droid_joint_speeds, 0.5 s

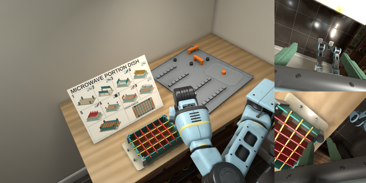R joints 121 -16 72 137 -103 -102 15, 266 -455 106, 0 0 -100, -67 74 0, 32. L joints 156 46 -89 116 -56 102 -106, 387 193 247, 0 0 -100, 0 -100 0, 110. Torso joints 352. Base. Camera 695 -97 905, -39 -60 -70, -76 64 -13

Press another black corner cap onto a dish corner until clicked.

[0.00, -0.01, -0.01, 0.00, 0.00, 0.00, 0.01, 0.71, -0.01, 0.01, 0.00, 0.00, -0.01, 0.00, -0.01, 0.00, 0.000, -0.054, -0.061, -0.091]
